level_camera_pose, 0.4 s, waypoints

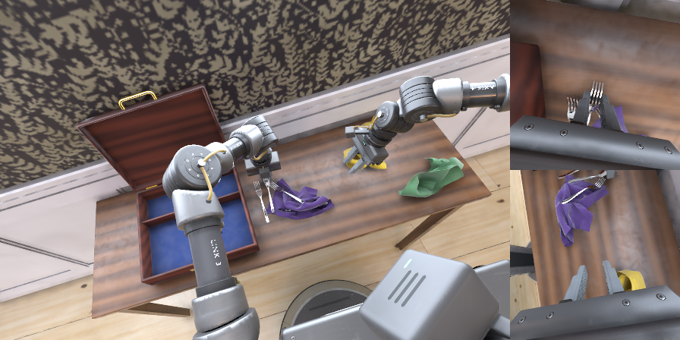R 187 782 441, -41 91 -11, -25 0 97, 30. L -88 864 461, 1 100 0, 99 -1 17, 19. Base. Camera 883, -13 86 49, 99 15 0
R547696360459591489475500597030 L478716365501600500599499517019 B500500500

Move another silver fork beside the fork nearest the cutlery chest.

L478716365501600500599499517034
